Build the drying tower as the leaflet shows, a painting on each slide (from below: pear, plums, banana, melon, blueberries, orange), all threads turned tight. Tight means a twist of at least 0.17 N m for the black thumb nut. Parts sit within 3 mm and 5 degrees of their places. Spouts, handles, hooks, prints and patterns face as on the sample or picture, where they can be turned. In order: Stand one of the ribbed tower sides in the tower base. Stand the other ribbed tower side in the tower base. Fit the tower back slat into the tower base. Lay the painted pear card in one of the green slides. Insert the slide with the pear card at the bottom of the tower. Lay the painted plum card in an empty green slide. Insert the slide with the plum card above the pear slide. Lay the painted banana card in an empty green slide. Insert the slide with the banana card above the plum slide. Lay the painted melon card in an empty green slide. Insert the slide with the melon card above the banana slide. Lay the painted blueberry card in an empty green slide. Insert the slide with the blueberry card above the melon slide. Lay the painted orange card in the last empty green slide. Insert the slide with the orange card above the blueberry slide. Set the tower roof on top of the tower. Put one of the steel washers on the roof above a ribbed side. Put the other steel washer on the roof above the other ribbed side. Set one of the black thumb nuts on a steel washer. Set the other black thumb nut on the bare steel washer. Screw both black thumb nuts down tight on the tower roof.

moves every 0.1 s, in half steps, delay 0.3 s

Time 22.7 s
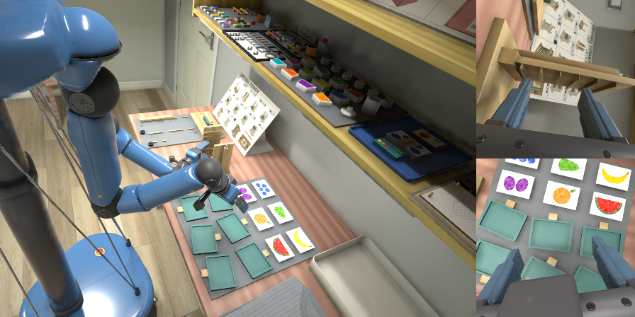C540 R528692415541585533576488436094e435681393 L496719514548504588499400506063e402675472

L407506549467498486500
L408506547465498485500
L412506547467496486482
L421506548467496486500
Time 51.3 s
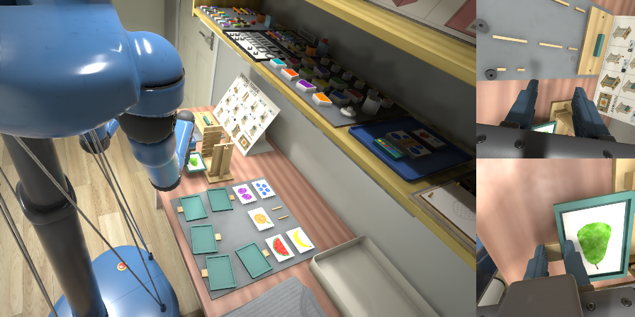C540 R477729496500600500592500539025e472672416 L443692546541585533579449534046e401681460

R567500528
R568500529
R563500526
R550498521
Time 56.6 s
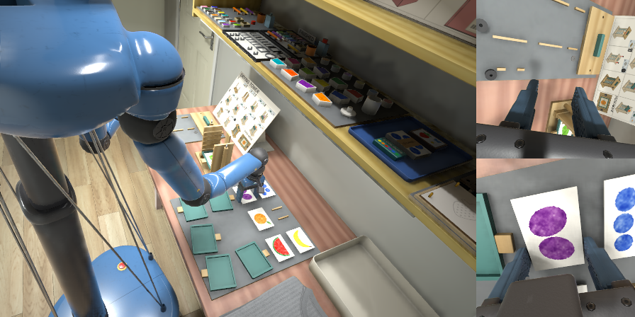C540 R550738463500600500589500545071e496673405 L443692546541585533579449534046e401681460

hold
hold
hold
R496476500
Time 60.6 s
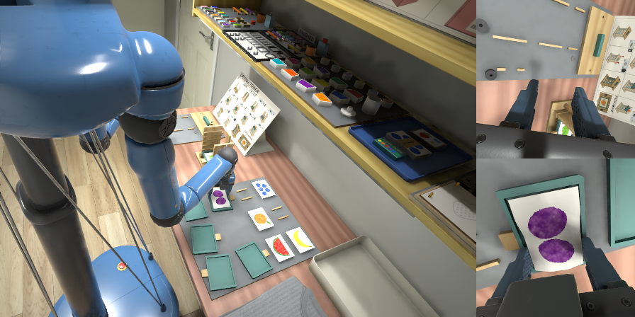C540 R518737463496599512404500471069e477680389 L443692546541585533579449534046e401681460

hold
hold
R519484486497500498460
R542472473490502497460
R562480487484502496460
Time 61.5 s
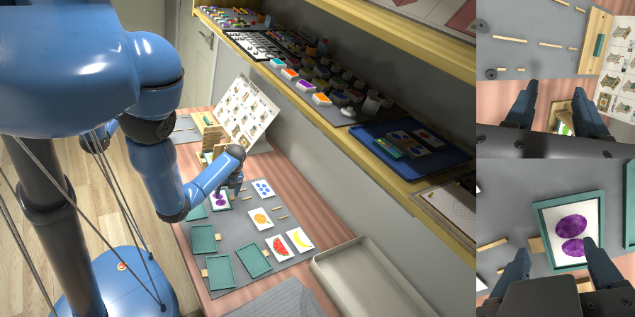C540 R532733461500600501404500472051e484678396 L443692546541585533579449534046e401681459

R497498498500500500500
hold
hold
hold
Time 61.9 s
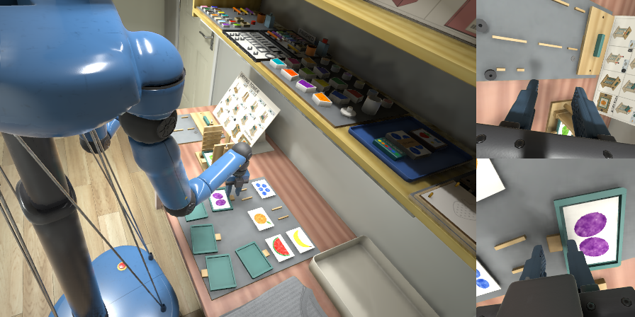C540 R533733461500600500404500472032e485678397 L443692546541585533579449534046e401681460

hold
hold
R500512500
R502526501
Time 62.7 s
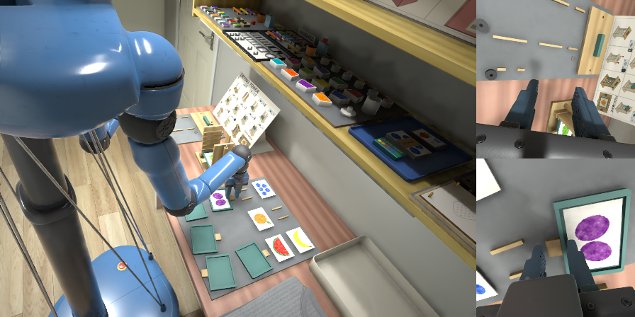C540 R533738461500600500404500472032e485677397 L443692546541585533579449534046e401681460

R500502500501500498489
hold
hold
hold
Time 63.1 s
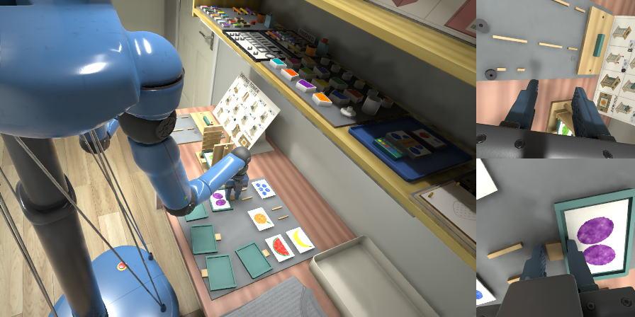C540 R533738461500600500404500472032e485677397 L443692546541585533579449534046e401681460

hold
R501502498
hold
R501502498500500500494
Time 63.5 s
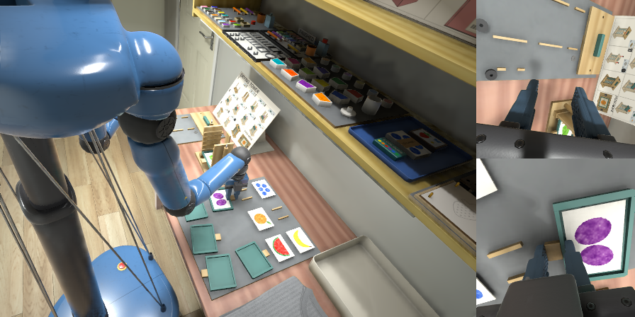C540 R533738461500600500404500472025e485677397 L443692546541585533579449534046e401681459

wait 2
R496480495500498500500
R488460489500494500500
R466460471500486500500
R437468460500478500500
R418472486500474500500
R412472526499472502500
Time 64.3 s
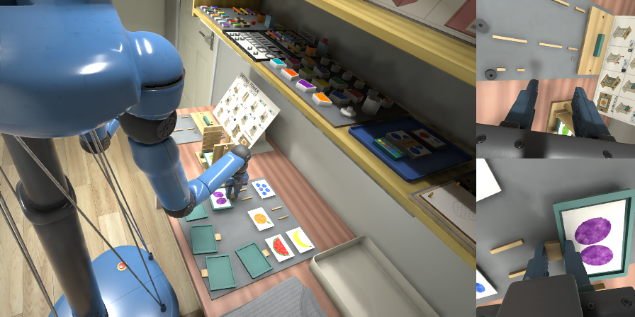C540 R531733459501600500405501468025e482679394 L443692546541585533579449534046e401681460

R412476551499470502500
R411478560499468502500
R413482566499468502500
R416484572500466500500
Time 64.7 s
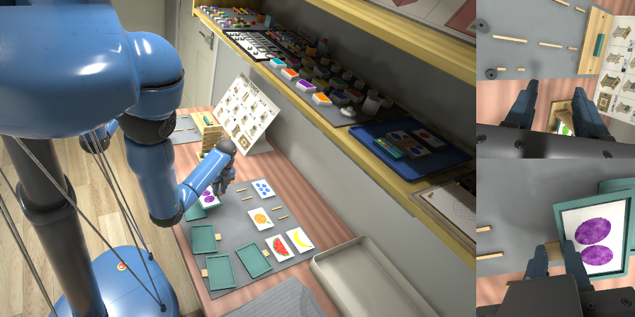C540 R513727459501600500414501450025e476680390 L443692546541585533579449534046e401681459

R418486573500464500500
R418488576501464503500
R419490579501464503500
R423490576500464500500
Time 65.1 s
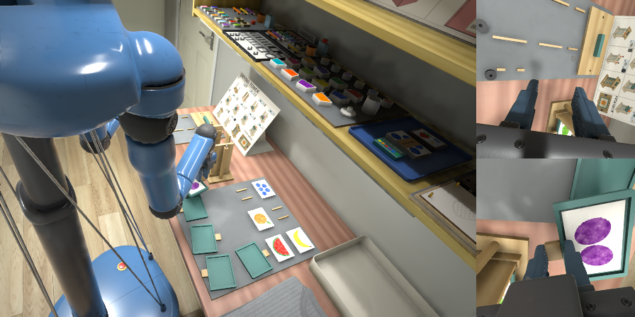C540 R492723476501600500432501427025e474678400 L443692546541585533579449534046e401681460

R439492560500470500500
R457492540502472501500
R478496520502446501500
R494498506500414500500
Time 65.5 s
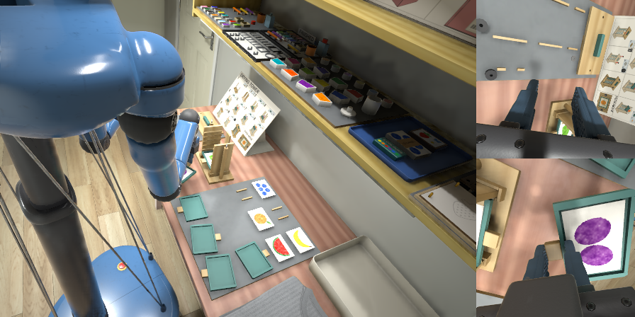C540 R477721490501600500451500413025e471674413 L443692546541585533579449534046e401681459

R501498498499400502500
R501498498499396502500
R500500500500396500500
R500500500500396500500
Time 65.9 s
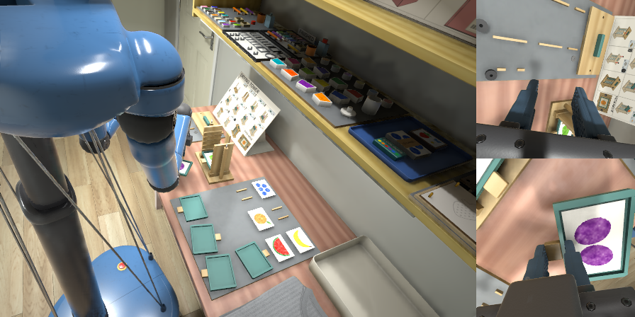C540 R473720494500600500509500400025e470673415 L443692546541585533579449534046e401681460

R500500500500396500500
R500500500500396500500
R500500500500394500500
R500498500500394500500
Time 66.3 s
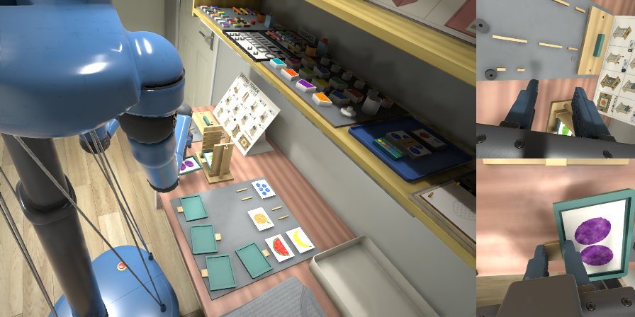C540 R473720494500600500571500430025e470673415 L443692546541585533579449534046e401681460

R500498500501396498500
R502500501501404498500
R511508504498440499500
R523512508498480499500
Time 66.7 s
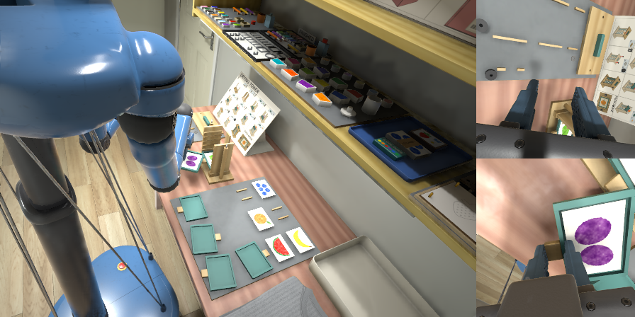C540 R473720494500600500600500503025e470673415 L443692546541585533579449534046e401681460

R518508505
hold
R500500500
hold
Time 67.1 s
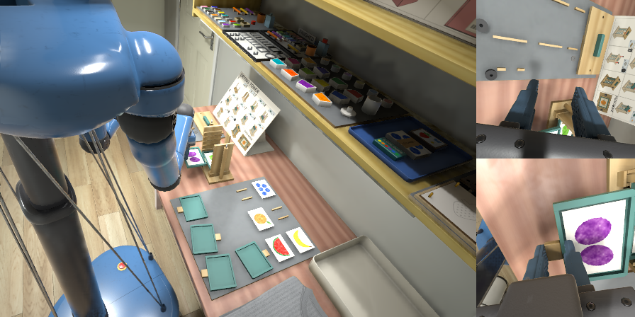C540 R476722495500600499592500539025e471672416 L443692546541585533579449534046e401681460

R500500500
R506500501502498501500
R518500505
R536500513
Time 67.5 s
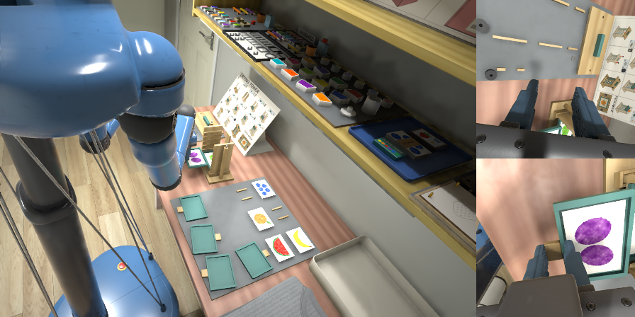C540 R477722496500600500592500538025e471672416 L443692546541585533579449534046e401681460

R554500523
R567500528
R570498530
R563498526
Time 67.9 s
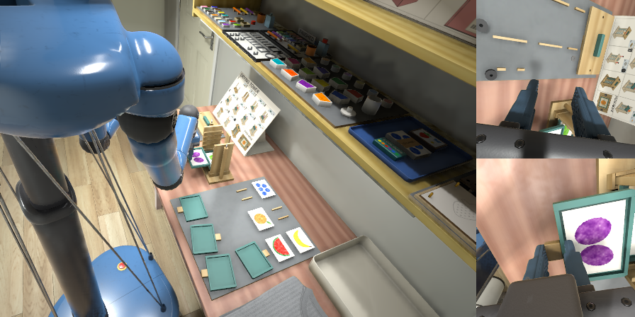C540 R482722498500600500592500539025e474670419 L443692546541585533579449534046e401681460

R550500521
R528500511
hold
hold
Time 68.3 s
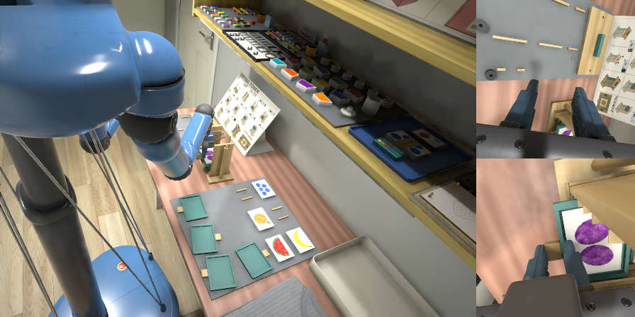C540 R497723504499600500592500539025e480665426 L443692546541585533579449534046e401681460

R498498499
hold
hold
R502502501
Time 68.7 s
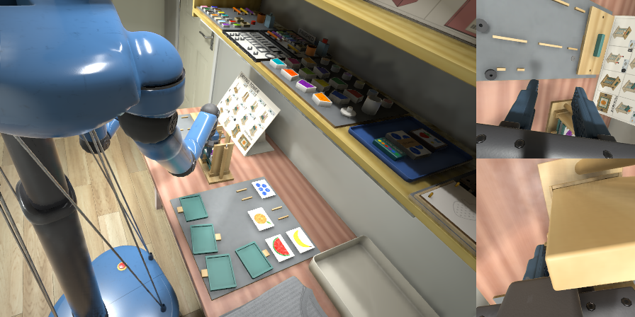C540 R499723505500600500592500539025e481665427 L443692546541585533579449534046e401681460

R503504502500500500510
R502502501500500500506
R500500500
hold
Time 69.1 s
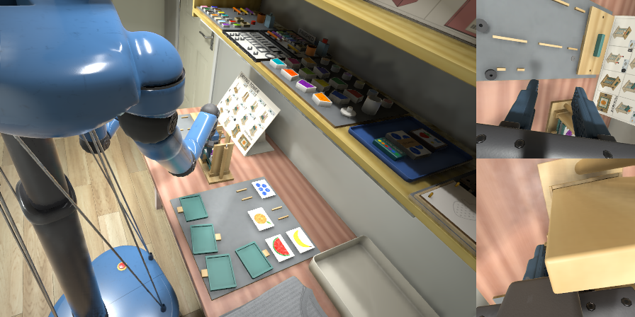C540 R499723505500600500592500539025e481665427 L443692546541585533579449534046e401681460

R500498500
R500490500
R495480497
R465484480
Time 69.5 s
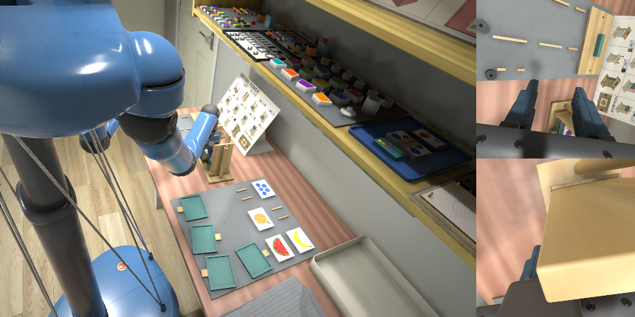C540 R500723505500600500592500539031e481665427 L443692546541585533579449534046e401681460

R439492457
R451498429500498500500
R478500408500498500540
R507504401500498500540
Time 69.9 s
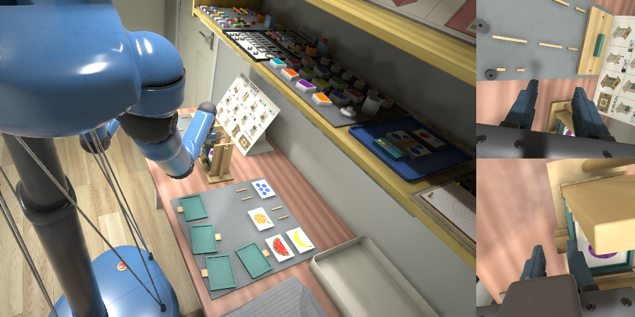C540 R491720499500600501592500539031e478668422 L443692546541585533579449534046e401681460

R528508406499498502540
R553508417497498501540
R571508430498498499532
R584508440
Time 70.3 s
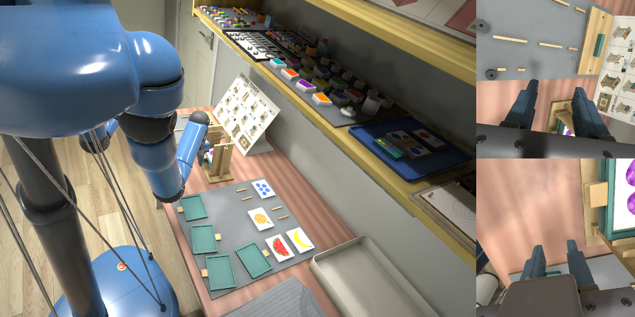C540 R492721480500600501591500541045e475677403 L443692546541585533579449534046e401681460

R592508442
R594508443
R596510444498498499500
R596508444
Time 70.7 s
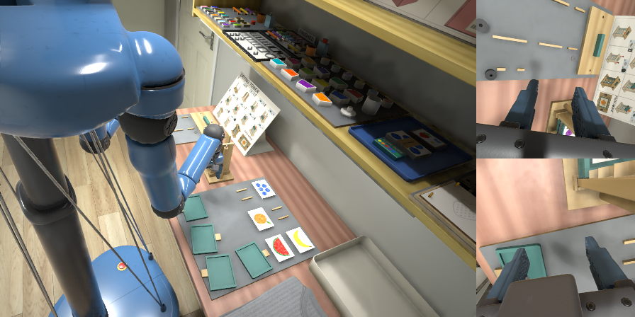C540 R510722466500600501591500542077e478679394 L443692546541585533579449534046e401681460

R596508444
R595508445
R595508445
R596508444500498500500
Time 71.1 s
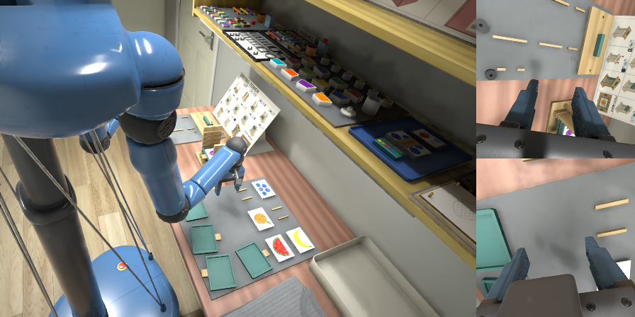C540 R534725452499600500591500542077e482679392 L443692546541585533579449534046e401681460

R596506444
R598506445499498497500
R597506446
R595506445
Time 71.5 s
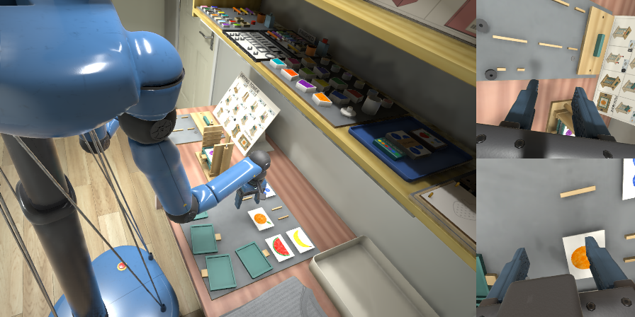C540 R552726441499600501590501543077e490677392 L443692546541585533579449534046e401681459

R595506445
R596504444
R596504444500498500500
R597504446
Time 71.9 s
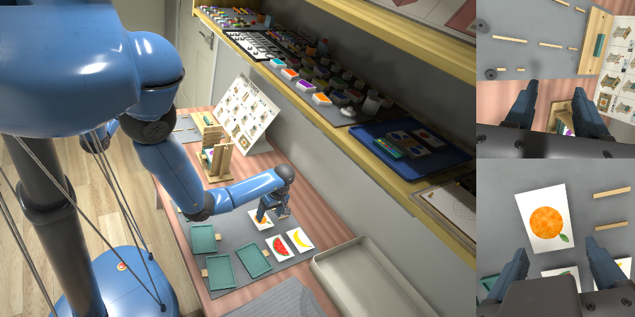C540 R576728427500600500590500544077e502673393 L443692546541585533579449534046e401681460

R594504447499498497500
R585504451
R571502460
R541500477
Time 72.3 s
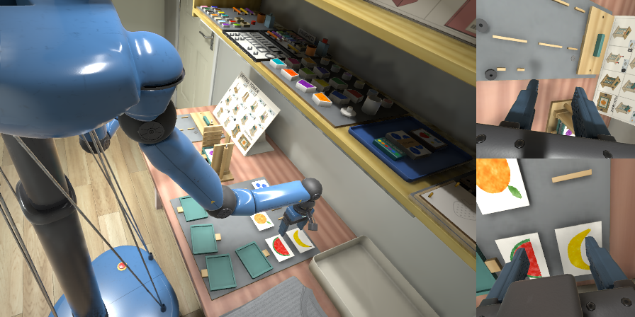C540 R595729416499600500589500545077e519665392 L443692546541585533579449534046e401681460

hold
hold
hold
R499522502
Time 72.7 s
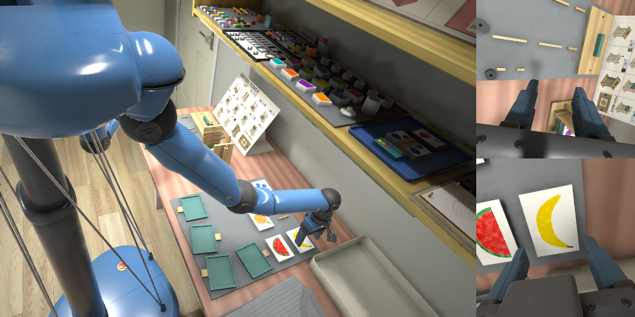C540 R604730410500600500589500545077e528658391 L443692546541585533579449534046e401681460

R500544500
R500540500
R500524500
R500512500
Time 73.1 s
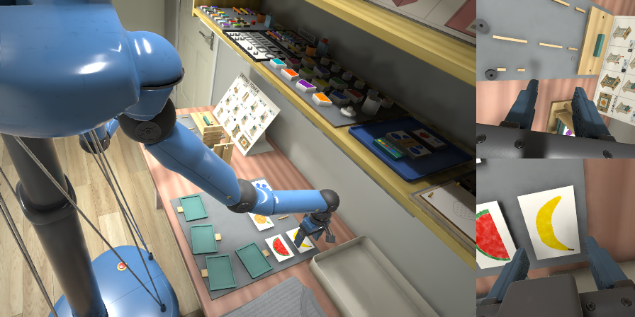C540 R604735410500600500589500545077e529657391 L443692546541585533579449534046e401681460

hold
hold
R500498500500500500497
R500500500500500500496
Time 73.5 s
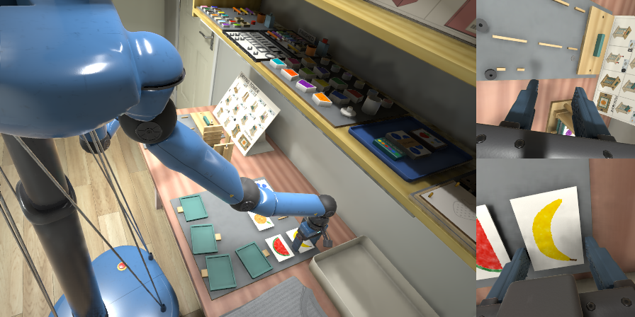C540 R604738410500600500589500545077e530656391 L443692546541585533579449534046e401681460

hold
hold
R500498500500500500497
hold
hold
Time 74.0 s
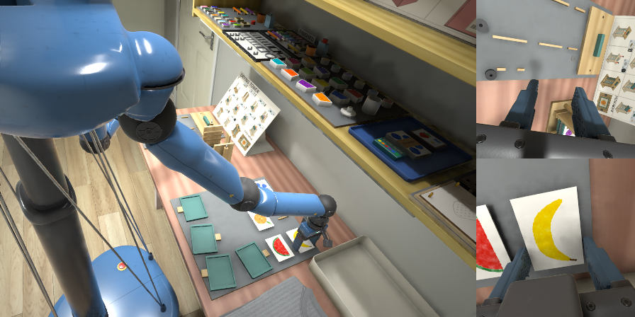C540 R604738410500600500589500545073e530656391 L443692546541585533579449534046e401681460

hold
hold
hold
R500482500
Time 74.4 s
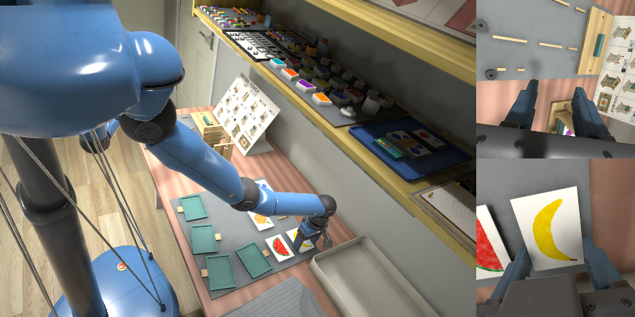C540 R604738411500600500589500545071e530656391 L443692546541585533579449534046e401681460

R493468501500502500500
R462470502500512500500
R428478501501524503500
R403488501503532504500
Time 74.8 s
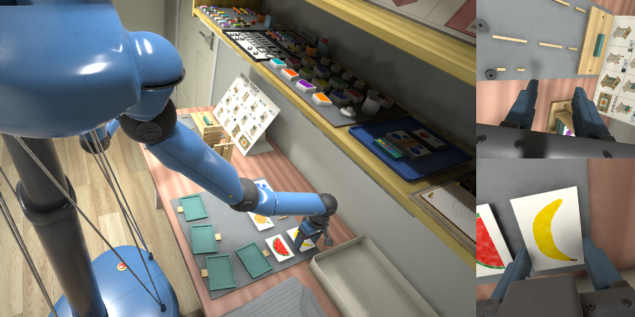C540 R603734411500600500590500544071e528658391 L443692546541585533579449534046e401681460

R393494502503536504500
R388498504503538504500
R388498504504538505500
R391500503504538505500
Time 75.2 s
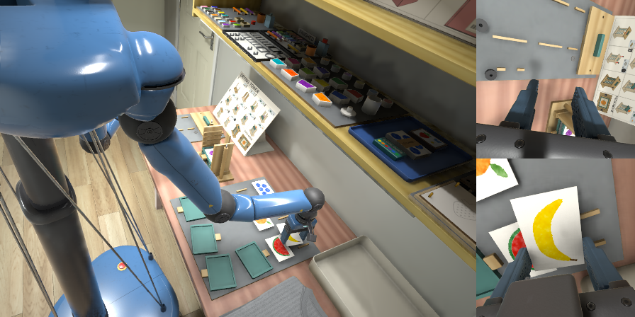C540 R585731411499600502597501524071e509672388 L443692546541585533579449534046e401681460

R391500503504538505500
R389498502503538504500
R388498504503538504500
R390498505504538505500
